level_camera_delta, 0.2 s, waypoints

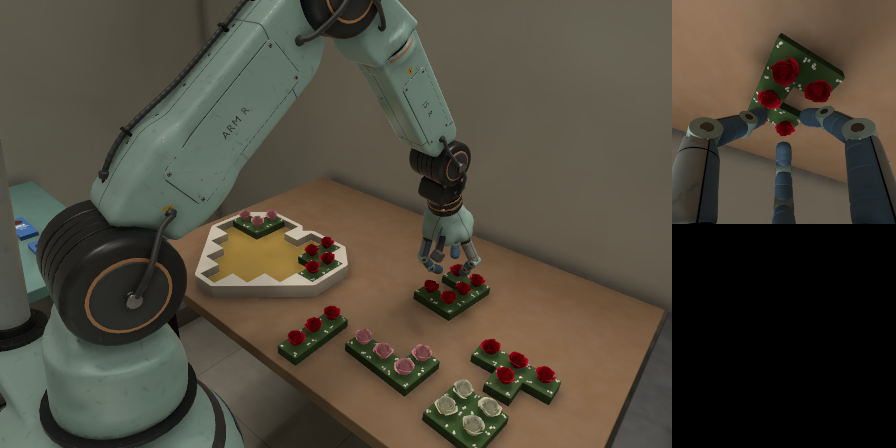R 243 512 780, 26 94 21, -62 0 78, 39, tips 0 -28 147, 23 14 146, -24 14 146. Base. Camera 1421, 1 48 88, 100 -3 0

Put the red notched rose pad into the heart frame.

R522504493499497498501t500500499i500500500m500500500 B499500500
